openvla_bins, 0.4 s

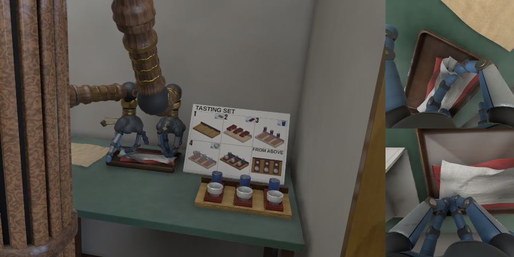R -106 115 1665, -7 96 28, -57 -27 78, 0, tips 0 -8 179, 11 0 180, 0 7 181, -11 0 180. L -286 111 1630, -6 96 29, -89 -18 43, 0, tips 0 28 169, 139 0 161, 0 10 161, -139 0 161. Base. Camera 617, 6 -96 -28

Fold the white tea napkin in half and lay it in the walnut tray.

128 128 128 128 128 128 0 128 128 128 128 128 128 128 128 128 128 128 128 126 113 128 128 128 128 0 128 128 128 128 128 128 128 128 128 128 128 128 128 128 128
